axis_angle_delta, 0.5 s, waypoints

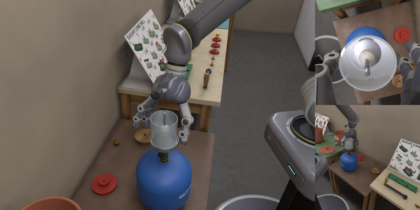R 475 -106 331, 20 25 -95, 78 -62 0, 109, tips 0 -67 181, 30 85 179, 0 65 182, -30 89 178. Base. Camera 569 497 865, -10 -80 -59, -99 12 -1

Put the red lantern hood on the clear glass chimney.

position: 0.0 0.0 0.0; gripper: 15.2; thumb: 0.0 -2.6 -0.6; index: 0.0 4.0 -2.2; middle: 0.0 2.5 -0.4; ring: 0.0 3.6 -2.1
base: 0.0 0.0 0.0
